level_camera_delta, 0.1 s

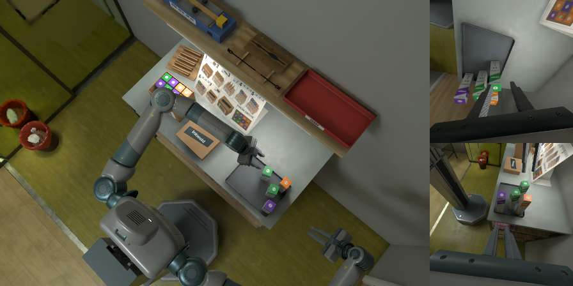R 351 1461 16, -44 82 37, 65 0 76, 16. L 141 1509 344, 47 87 -15, 30 0 95, 51. Base. Camera 1723, -5 96 28, 100 5 0

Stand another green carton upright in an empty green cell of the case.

R500500500 L535509468500510499500 B500500500
